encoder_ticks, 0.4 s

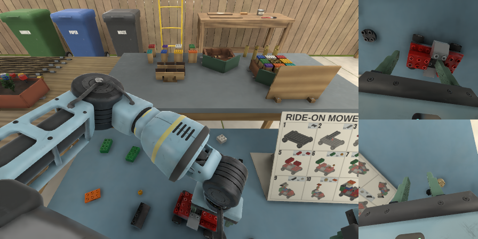R joints 122 68 -105 136 83 -81 -20, 359 -281 862, 0 -1 -100, -100 3 0, 41. L joints 115 11 -108 112 80 -74 -79, 361 -8 796, 0 0 -100, 3 100 0, 86. Torso joints 389. Base. Head 20 43. Camera 199 28 1297, 69 25 -68, 34 -94 0
3440,2821,851,3593,2987,1123,1819,41,3359,2169,822,3319,2962,1204,1148,86,389,0,0,2048,2274,2537

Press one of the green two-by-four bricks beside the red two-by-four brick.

3440,2820,851,3594,2987,1123,1820,41,3417,2205,858,3361,3024,1179,1170,86,389,0,0,2048,2274,2537
